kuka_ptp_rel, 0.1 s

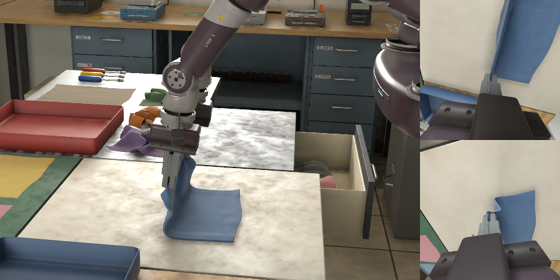R joints -15 64 7 74 -3 28 107, 557 -66 908, 11 0 -99, -99 -1 -11, 4. L joints -9 56 23 67 -2 28 -79, 560 113 911, 12 0 -99, -99 -1 -12, 3. Torso joints 826. Base. Camera 329 1336 1456, 11 -93 -34, -99 -13 2

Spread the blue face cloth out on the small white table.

R: PTP_REL {A1 -0.29, A2 -0.77, A3 0.83, A4 1.39, A5 -0.28, A6 -1.44, A7 0.58}
R: GRIP(0.0)
L: PTP_REL {A1 -0.20, A2 -1.14, A3 1.01, A4 1.53, A5 -0.18, A6 -1.39, A7 0.39}
L: GRIP(0.0)
